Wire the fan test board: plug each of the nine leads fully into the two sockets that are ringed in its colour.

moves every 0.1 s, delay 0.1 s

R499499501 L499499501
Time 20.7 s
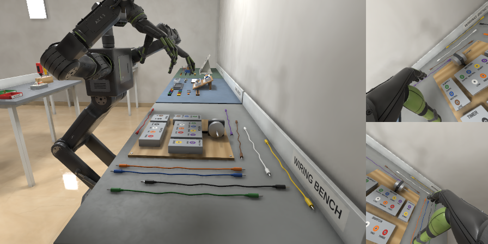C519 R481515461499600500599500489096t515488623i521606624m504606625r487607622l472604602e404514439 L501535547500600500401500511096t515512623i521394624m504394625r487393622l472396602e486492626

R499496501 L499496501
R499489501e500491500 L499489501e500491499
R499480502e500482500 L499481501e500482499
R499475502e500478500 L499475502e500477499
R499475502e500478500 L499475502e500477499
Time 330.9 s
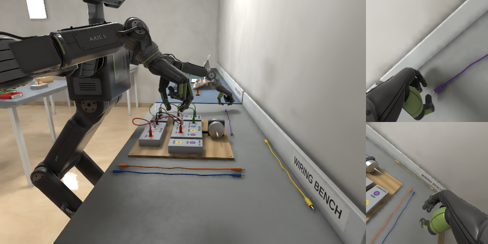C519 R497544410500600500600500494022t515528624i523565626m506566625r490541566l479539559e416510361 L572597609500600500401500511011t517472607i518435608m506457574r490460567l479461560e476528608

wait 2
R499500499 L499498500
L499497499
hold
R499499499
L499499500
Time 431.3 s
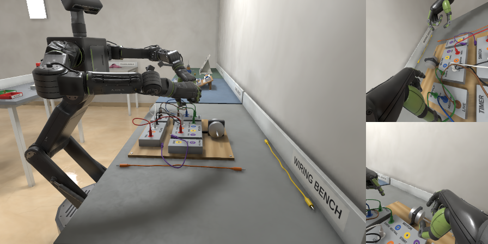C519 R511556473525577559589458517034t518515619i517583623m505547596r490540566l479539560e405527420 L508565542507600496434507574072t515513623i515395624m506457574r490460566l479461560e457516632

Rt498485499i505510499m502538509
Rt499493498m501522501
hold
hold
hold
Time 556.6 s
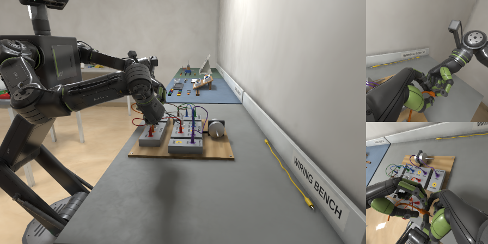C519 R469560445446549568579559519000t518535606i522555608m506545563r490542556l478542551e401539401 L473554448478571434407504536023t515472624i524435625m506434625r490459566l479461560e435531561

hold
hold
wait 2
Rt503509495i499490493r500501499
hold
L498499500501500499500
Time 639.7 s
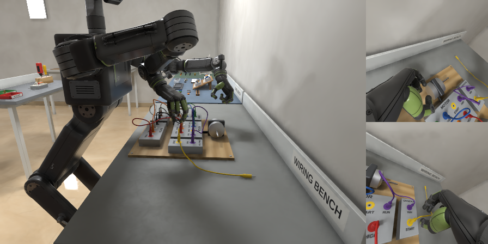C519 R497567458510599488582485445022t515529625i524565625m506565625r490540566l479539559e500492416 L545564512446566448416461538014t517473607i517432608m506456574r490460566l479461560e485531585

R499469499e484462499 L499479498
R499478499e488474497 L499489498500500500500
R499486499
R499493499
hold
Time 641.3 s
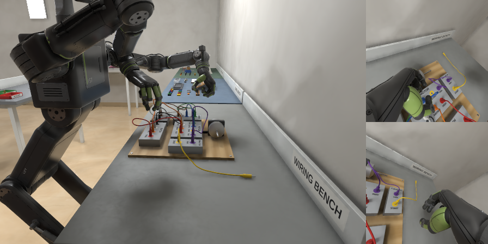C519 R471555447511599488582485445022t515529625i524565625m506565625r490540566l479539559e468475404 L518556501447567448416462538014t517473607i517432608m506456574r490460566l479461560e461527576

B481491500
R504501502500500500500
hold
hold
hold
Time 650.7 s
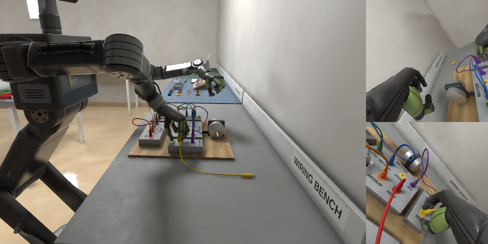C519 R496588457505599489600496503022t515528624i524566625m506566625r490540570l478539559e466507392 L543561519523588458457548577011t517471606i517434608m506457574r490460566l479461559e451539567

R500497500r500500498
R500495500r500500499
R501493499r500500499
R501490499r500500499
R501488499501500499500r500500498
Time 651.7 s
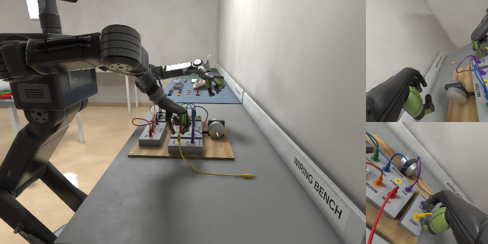C519 R497582457506599490600494503022t515528624i524565625m506565625r490540566l479539559e466503390 L543560519523588458457548577011t517471606i517434608m506457574r490460566l479461559e451539567

hold
Rt500505500i500495500m500495500
R499498499
Rt500505500i500495500m500495500
R499499499t500505500i500495500m500495500
Rt500505500i500495500m500495500
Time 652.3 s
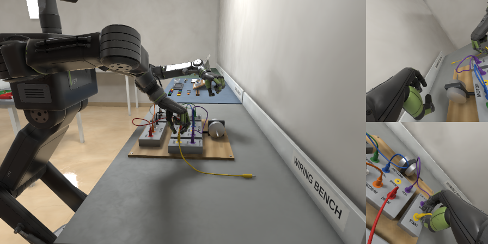C519 R497581457506599490600494503012t515533624i524560625m506560625r490540566l479539559e466503390 L543561519523588458457548577011t517471606i517434608m506457574r490460566l479461559e451539567

Rt500505500i500494500m500495500
Rt500505500i500494500m500495500
Rt500505500i500494500m500495500
Rt500505500i500494499m500495500
Rt500500499i499494498m500500499
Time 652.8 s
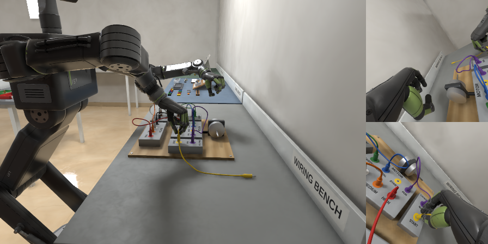C519 R497581457506599490600494503000t515539625i524552626m506554626r490540566l479539559e466503390 L543561519523588458457548577011t517471606i517434608m506457574r490460566l479461559e451539567

Rt500507498i499497499m500496498r500500499
Rt500509497i499498499m500495497r500500497l500500497
Rm500495498
Rr500500497
R499500499r500500497l500500498
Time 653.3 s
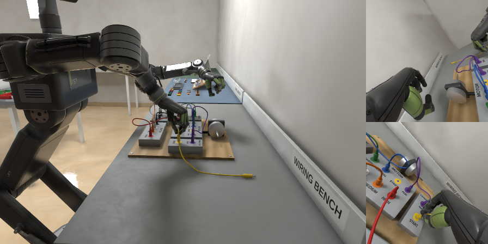C519 R497581457506599490600494503000t515540625i524549625m507554626r490540563l479540557e466503390 L543561519523588458457548577011t517471606i517434608m506457574r490460566l479461559e451539567

R499501499r500500497l500501498
R499503499l500501498
R498505499500500501500
R497507499r500501499
R497509498
R498509498
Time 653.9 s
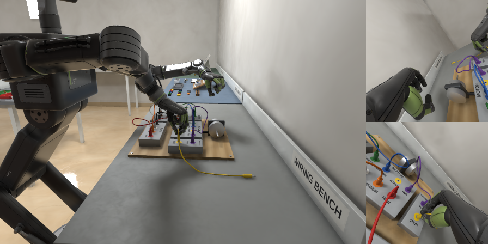C519 R497582457506599490600494503000t515540625i524549625m507554626r490540560l478541554e466503390 L543560519523588458457548577011t517471606i517434608m506457574r490460566l479461559e451539567

R498508498r500501499l501500499
hold
hold
hold
R498508499
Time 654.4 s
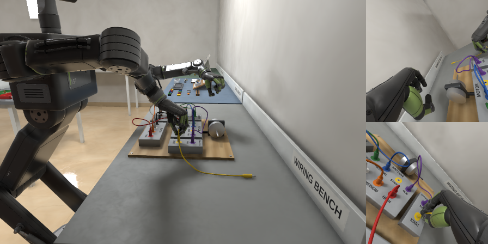C519 R497583457507599490600494503000t515541625i524548625m507553625r490541559l479541553e466504390 L543560519523588458457548577011t517471606i517434608m506457574r490460566l479461559e451539567

R497508498500500502500
R497509498
R497509498
hold
hold
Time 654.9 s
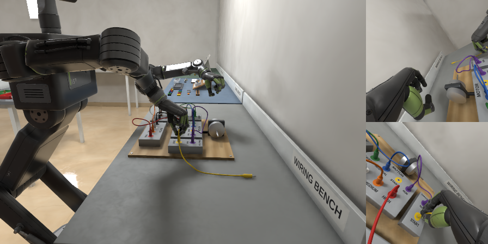C519 R497583457506599490600494503000t515541625i524548624m506553625r490541559l479541553e466504390 L543560519523588458457548577011t517471606i517434608m506457574r490460566l479461559e451539567

R496509498
hold
R496510498
hold
R496510498
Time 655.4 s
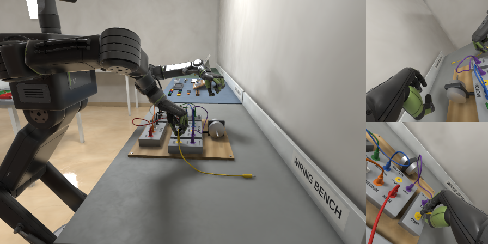C519 R497583457506599490600494503000t516541625i524548625m506553624r490541559l479541553e466504390 L543560519523588458457548577011t517471606i517434608m506457574r490460566l479461559e451539567

hold
hold
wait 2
R497507497
R497508497499500502500
hold
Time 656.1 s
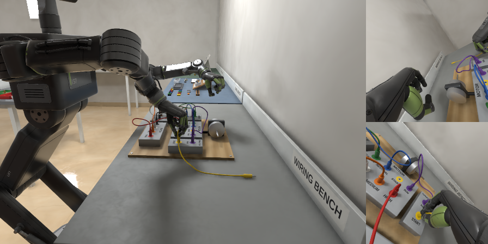C519 R497584457506599490600495503000t516541625i524549625m506553624r490541559l479541553e466505390 L543560519523588458457548577011t517471606i517434608m506457574r490460566l479461559e451539567

hold
R496509496
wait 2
Rt500505498i499500500m500498500l500500501
R497508497t499498499i501506501m500504501r500500502
Rt499490500i501513501m500510501r500498503l500499503
Rt499487500i500515500m500512501r500499506l500499504
Ri500516501m500513503l500500503
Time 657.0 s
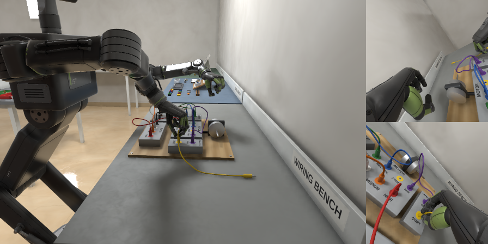C519 R497585457505599490600495503003t515536624i524554624m506555623r490540562l479540555e466505390 L543560519523588458457548577011t517471606i517434608m506457574r490460566l479461559e451539567

Ri500514501m500513504l500500502
Ri500506500m500514505l500500502
Ri500499500m500515506
Rm500516506
R500499499i500497500m500500501l501499501
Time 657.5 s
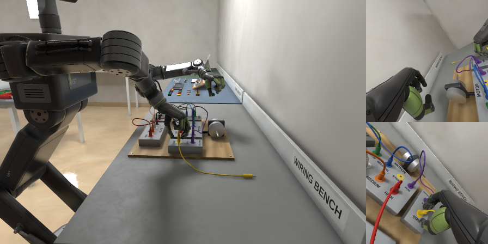C519 R496586457504599489600496503026t515528624i524568625m506571626r490540566l478540559e466506391 L543561519523588458457548577011t517471606i517434608m506457574r490460566l479461559e451539567

R499496500m500494499
R499495500
R499495500m500496499
R500496500
R500496500
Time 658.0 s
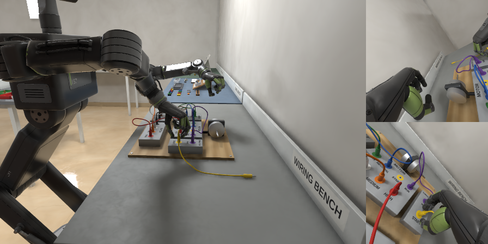C519 R496585457504599489600496503023t515528624i524566625m506566626r490540566l479539560e466505390 L543560519523588458457548577011t517471606i517434608m506457574r490460566l479461559e451539567

R500494500
R499489500
R499483499e498487498
R499476499e497483498 Le500498500
R499469499e496481495
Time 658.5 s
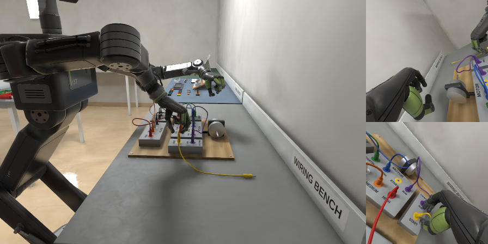C519 R497579457504599489600496503023t515528624i524566625m506566626r490540566l479539560e465502390 L543561519523588458457548577011t517471606i517434608m506457574r490460566l479461559e451539567

R499465499e496481496
R498465499e495481496
R499466499e494480495
R499471499
R499477500501500499500
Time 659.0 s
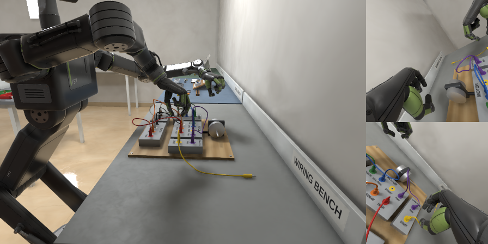C519 R497562457504599489600496503023t515528624i524566625m506566626r490540566l479539560e463491388 L543561519523588458457548577011t517471606i517434608m506457574r490460566l479461559e451539568

R499488500
R498496499500499499500
hold
R499499499
hold
R499499499
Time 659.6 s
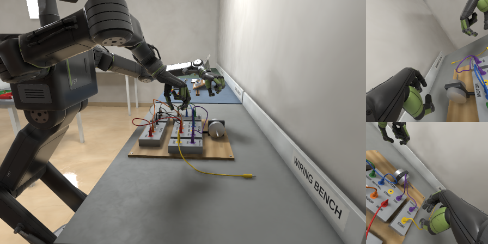C519 R497557457506599489600495504023t515528624i524566625m506566626r490540566l479539560e461488387 L543561519523588458457548577011t517471606i517434608m506457574r490460566l479461559e451538568

B503499500
B511495500
B523489500
B535484500
B543480500
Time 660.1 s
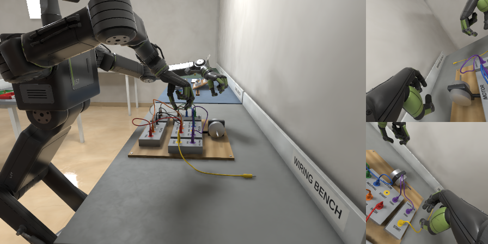C519 R502556454506599489600494504023t515528624i524566625m506566626r490540566l479539560e466488384 L548560516523588458457548576011t517471606i517434608m506457574r490460566l479461559e456539565

B546478500
B546478500
B542481499
B534485500
B523489500
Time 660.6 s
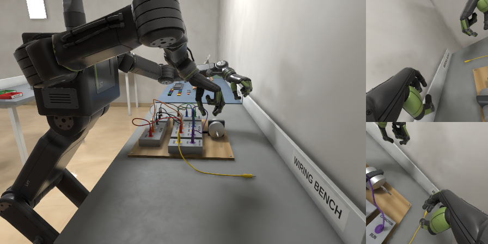C519 R527558440505599490600495504023t515528624i524566625m506566626r490540566l479539560e489488371 L574561502523588458457548577011t517471606i517434608m506457574r490460566l479461559e479538552

B511494500
hold
hold
hold
hold
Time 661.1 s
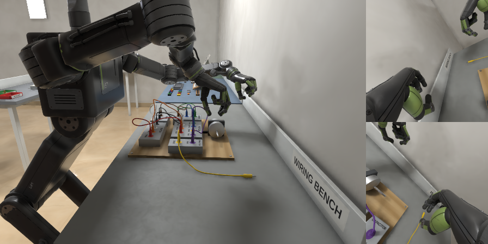C519 R530557439506599489600494504023t515528624i524566625m506566626r490540566l479539560e495488368 L576560501523588458457548577011t517471606i517434608m506457574r490460566l479461559e484539550

hold
hold
hold
hold
hold
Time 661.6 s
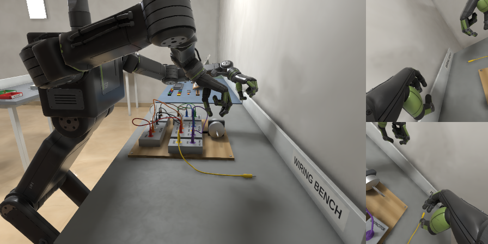C519 R531557438505599490600495504023t515528624i524566625m506566626r490540566l479539560e495488368 L577561500523588458457548577011t517471606i517434608m506457574r490460566l479461559e485538549

R500498495502501500500 L497501492501501500500
R502498490504502499500 L497504482503503500500
R504498483507503498500 L495507469505505499500
R506497477510505498500 L493509460507506499500
R507496473512506498500 L491511454508507499500
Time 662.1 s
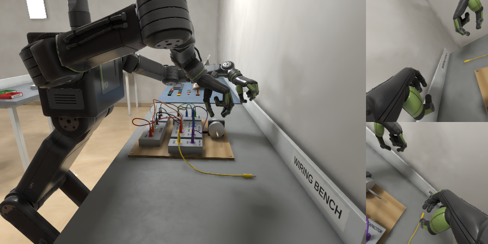C519 R532557434507600497600493500023t515528624i524566625m506566626r490540566l479539560e494489362 L576563491521590461462544581011t517471606i517434608m506457574r490460566l479461559e486539547

R507496473512505497500 L491511451508508498500
R507496473512505497500e483509467 L491511450507508499500e514500480
R507496474512506498500e482509469 L491510450507508499500
R507496474512506498500e481511470 L491509451508508499500
R507497473512506497500e479513470 L490510451508508499500
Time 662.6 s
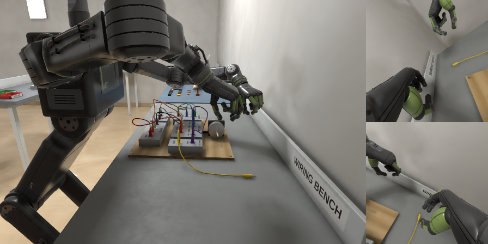C519 R537555420512598519599490487023t515528624i524566625m506566626r490540566l479539560e485495343 L571570465518594472476532592011t517471606i517434608m506457574r490460566l479461559e493540537

R507497473512506497500e478512472 L491510451508508498500
R506497474512506497500 L491512451508507499500
R507496474512506497500 L491512451508507499500
R507497474512506498500 L490514452508508499500
R507497474512506498500 L491516454507508498500
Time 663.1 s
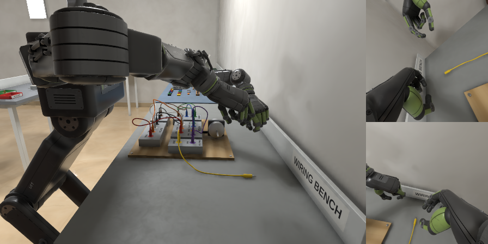C519 R542553407520590538596490473023t515528624i524566625m506566626r490540566l479539560e473501328 L567578439516597484490517598011t517471606i517434608m506457574r490460566l479461559e501539520

R507497475512506497500 L491519455507508498500
R507496475512506497500 L492522457508508499500
R507497475512506497500 L492525461508507499500
R507497476511505497500 L493527470506506499500
R506497479510505498500 L495525479504505499500e497498466
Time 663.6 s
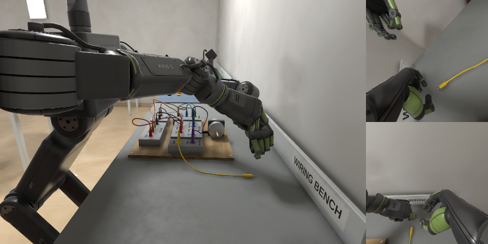C519 R547552393529578555592493461023t515528624i524566625m506566626r490540566l479539560e460508319 L563590415517599496505503600011t517471606i517434608m506457574r490460566l479461559e504539495

R504497486508504499500e489501495 L497519490e499497479
R502498491505503499500 L499510498e500498490
R501498497 L499504501500500499500e499500495
hold
hold
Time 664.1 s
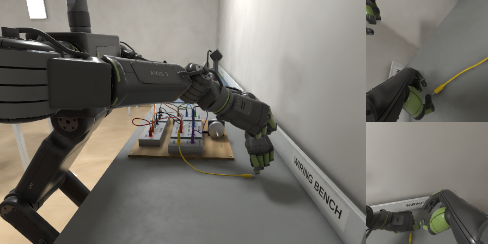C519 R549551387534572561589496456023t515528624i524566625m506566626r490540566l479539560e454509316 L562598411518598499508500600011t517471606i517434608m506457574r490460566l479461559e503538485

hold
hold
hold
R499498503 L498498503
hold
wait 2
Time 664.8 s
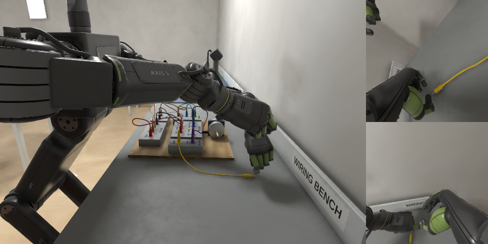C519 R549551387534572561589496455023t515528624i524566625m506566626r490540566l479539560e455509317 L562598412518598499508500600011t517471606i517434608m506457574r490460566l479461559e503538486

hold
L497502501
L495505502
L494510503500499501500
L493513502e498505501
L493513501e499504500
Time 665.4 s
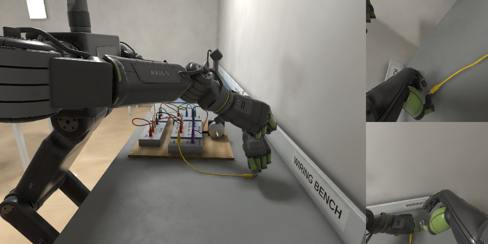C519 R549551387534572561589496456023t515528624i524566625m506566626r490540566l479539560e455509317 L560602412517599499507500600011t517471606i517434608m506457574r490460566l479461559e503540487

L496511501e498502497
L498508501e498501496
L498504501e499499497
hold
hold
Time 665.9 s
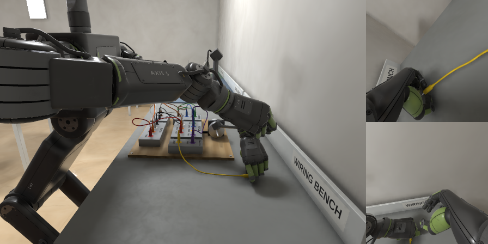C519 R549551387534572561589496456023t515528624i524566625m506566626r490540566l479539560e455509317 L559606412517599499507500600011t517471606i518435607m506457574r490460566l479461559e503541487

hold
Lt500495500i500504501
hold
Li500504500
Li501505500
Lt500499500i501505500
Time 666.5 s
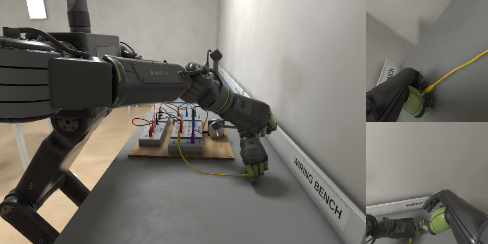C519 R549551387534572561589496456023t515528624i524566625m506566626r490540566l479539560e455509317 L559606412517599499507500600004t517467606i518438608m506457574r490460566l479461559e503541487

Lt500503500
Lt500504500
Lt500498499i500502499m500500499r500500499
Lt501492497i501506497m500500497r500500497l500500498
Lt501489495i501508495l501500497
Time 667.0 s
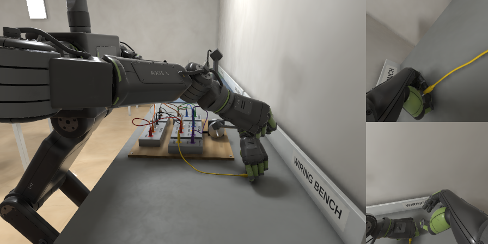C519 R549551387534572561589496456023t515528624i524566625m506566626r490540566l479539560e455509317 L559606412517599499507500600003t517467606i519442607m506457573r490460566l479461559e503541487

Lt501491496m500500497r500500497
Li502508496m500500497r500500497l501499497
L499498501t500494498i501507497m500500497r500500497
L499495501t500497499i500504499m500500497r500500497l500500498
L499489501t500498500m500500497r500500497l500500498
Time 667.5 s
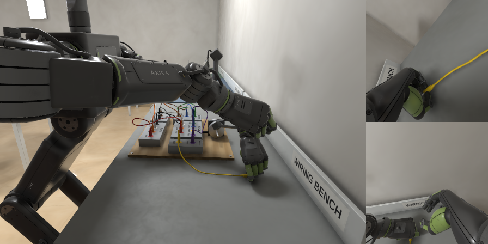C519 R549551387534572561589496456023t515528624i524566625m506566626r490540566l479539560e455509317 L559606412517599499507500600000t518465605i519443607m506457569r490460561l479460555e503541487

L499482502500499500500m500500497l500500498
L498477504500497503500t501497498m500500497r500499498l500499498
L496475507501496506500t501495498i501505498
L495473511503494509500t500495498m500499498r499499499l500499499
L494472516505491511500
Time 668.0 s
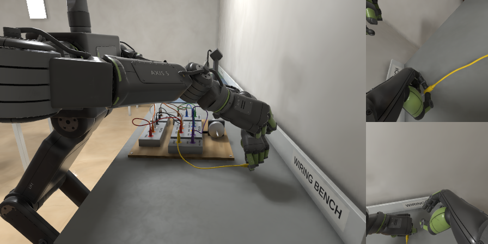C519 R549551387534572561589496456023t515528624i524566625m506566626r490540566l479539560e455509317 L558597413513599500504499600001t518466606i519443607m506456564r491459558l479459552e505537491

R499499504 L493473520505490513500r500499499l500499499
R498498508 L493476523505489514500e505482511
R496497518 L492478524505489514500r500499499
R495495531 L491480526505490514500r499499499
R495493542 L490482528505490514500
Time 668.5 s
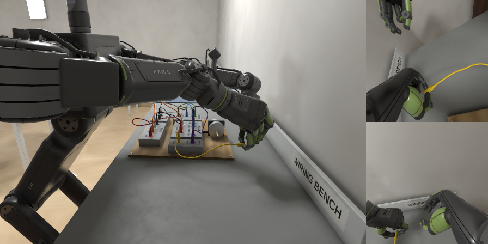C519 R548550392534572561589496456023t515528624i524566625m506566626r490540566l479539560e457509317 L554583426485598510485487598001t517465606i519443608m506455563r490458556l478458551e508528498

R494492549e532497519 L490483528505489513500
R494492551e536496525 L490484528505489513500
R494490552e537496529 L490485529505490514500
R494490552501500499500e536496533 L490485529505490514500
R493491551e534496535 L490487529506490514500
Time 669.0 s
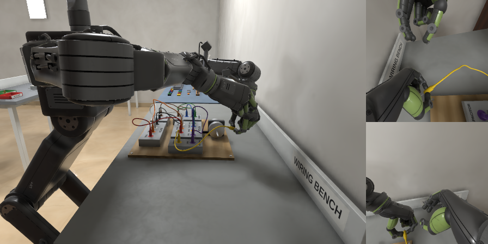C519 R545546419534572561589496455023t515528624i524566625m506566626r490540566l479539560e474508329 L548574441459590514471472592001t517465606i519443608m506456563r490458556l478458551e508523507

R493490551e533496539 L489486529506490514500i501505497r500499500
R494489552e531493541 L490485529505489513500
R493494551e528495544 L489488530505489514500
R492494551e525498547 L489486530505490514500
R491498550e521499546 L490486528505490513500
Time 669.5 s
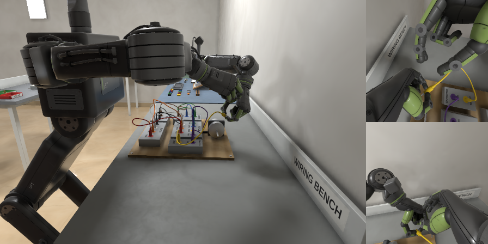C519 R542542447534571561589496455023t515528624i524566625m506566626r490540566l479539560e491505350 L542567457434575511462455581001t517466606i519444608m506456563r490457556l478458551e507520517

R490503547e517501544 L490486526505491513500
R489510536 L491488522504492511500
R489514522 L494490515503494507500
R490518507 L496494507502497504500
R493517496
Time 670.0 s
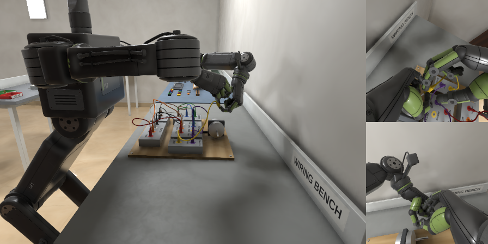C519 R537547466534571561589496455023t515528624i524566625m506566626r490540566l479539560e500507371 L537561468420560505461442571001t517466606i519444608m506456563r490457556l478458551e504519525

R495514491
R496509492
R497504496
R498501498
hold
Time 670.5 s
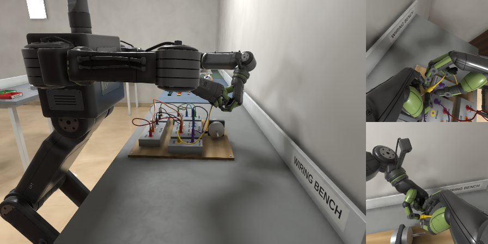C519 R535553463534571562589496456023t515528624i524566625m506566626r490540566l479539560e499512370 L537560468420560505461441571001t517465606i519444607m506456563r490457556l478458551e504519525

hold
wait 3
R499499498 L498499498
hold
hold
L499499499
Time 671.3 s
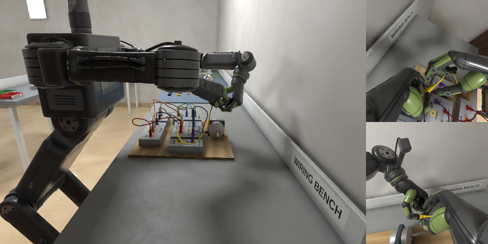C519 R535553463534571562589496456023t515528624i524566625m506566626r490540566l479539560e499512369 L537560468420560505461442571001t517465606i519444607m506456563r490457556l478458551e504519525

hold
hold
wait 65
R498501500501501499500
R497504502501503497500
R497506503501503496500
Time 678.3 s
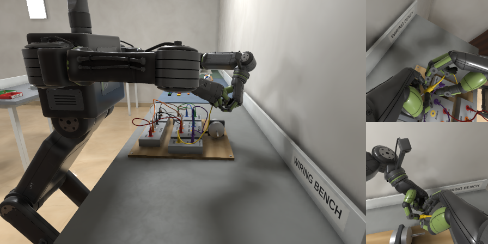C519 R535553463535571562589496455023t515528624i524566625m506566626r490540566l479539560e499513369 L537561468420560505461442571001t517466606i519444607m506456563r490457556l478458551e504519525

R497505503501503496500
R498502502501502497500
R498500500501501499500
R499499499r499500501
R499499499
